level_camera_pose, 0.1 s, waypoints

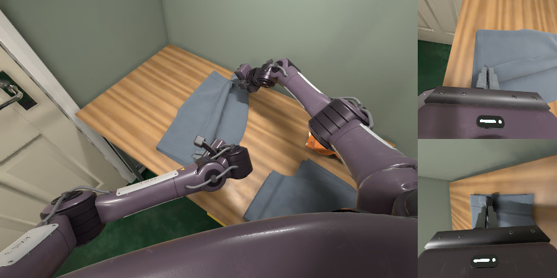R 114 622 700, -45 65 61, 63 72 -29, 4. L -38 606 318, -51 73 46, 57 -12 81, 4. Base. Head -14 57. Camera 1494, 0 84 54, 100 0 0
R529655425455565561563572471004 L491652330449573546557488581004 B500500500 E500500

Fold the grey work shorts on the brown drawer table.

R530657425454564562562573470001 L493655328446571545557491582000 E498497
